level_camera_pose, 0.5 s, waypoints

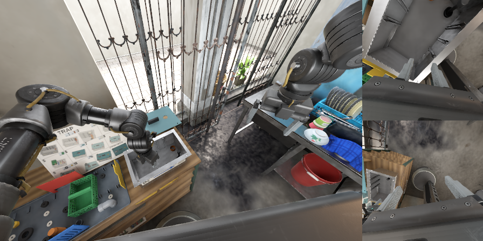R 301 337 279, 0 100 0, 89 0 -45, 110. L -157 615 266, 1 100 0, 83 0 -56, 45. Base. Camera 798, 0 74 67, 100 0 0
R575584320500600500589500455110 L461654317501600500583500444045 B500500500

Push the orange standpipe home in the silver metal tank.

L419655288500600500600500493045
